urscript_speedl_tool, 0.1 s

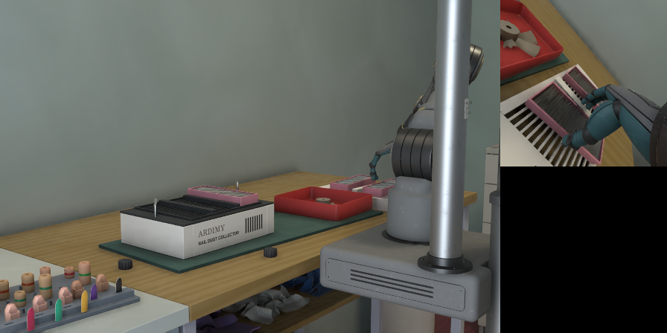R 365 318 1818, 0 100 0, -77 0 63, 63, tips 13 2 105, 18 77 105, 3 77 105. Base. Camera 385, 0 15 99, 100 1 0

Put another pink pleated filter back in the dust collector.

speedl(in_tool([0.002, 0.002, 0.032, 0.00, 0.00, 0.00]), a=5)
rq_move(56)
set_thumb([0.000, 0.000, 0.000])
set_index([0.000, 0.000, 0.000])
set_middle([0.000, 0.000, 0.000])
set_base([0.000, 0.000, 0.00])
